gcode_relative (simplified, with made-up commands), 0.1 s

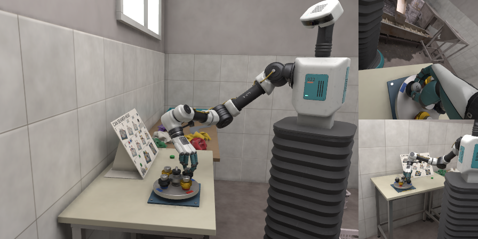R 429 -400 947, 0 0 -100, 28 96 0, 24, tips 17 28 124, 23 67 125, 6 66 125, -9 40 61, -21 40 55. Base. Camera 1339 199 1379, -80 -57 -20, -59 81 2

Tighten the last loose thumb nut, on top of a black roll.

G91 G1 X-0.6 Y0.0 Z0.1 A0.1 B0.0 C-9.5 S8.9
M100 (little) -0.4 -0.5 -1.0
